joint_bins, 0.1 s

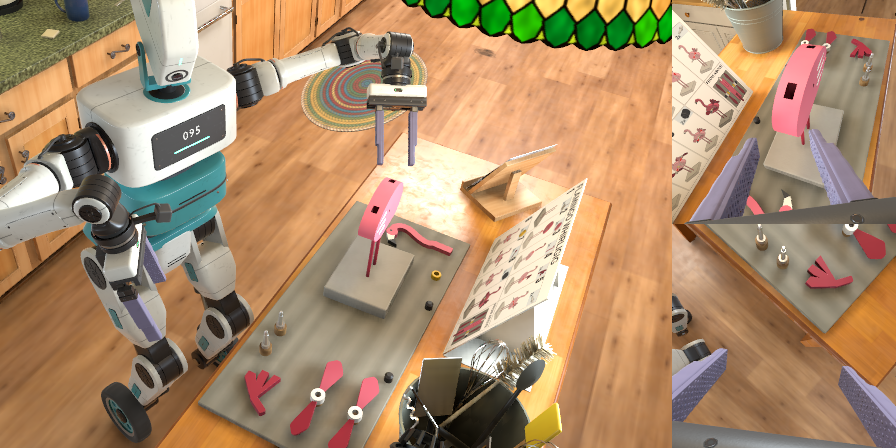R joints 106 68 -75 101 -74 103 -11, 443 -325 199, 17 20 -97, 76 -65 0, 128. L joints 115 73 -85 102 -67 72 -13, 514 277 271, 52 -50 -69, -71 -70 -2, 58. Torso joints 346. Base. Camera 1179 -774 1148, -46 60 -66, 74 67 9

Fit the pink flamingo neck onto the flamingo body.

128 128 128 128 128 128 128 255 124 135 123 143 103 118 159 101 128 128 128 128
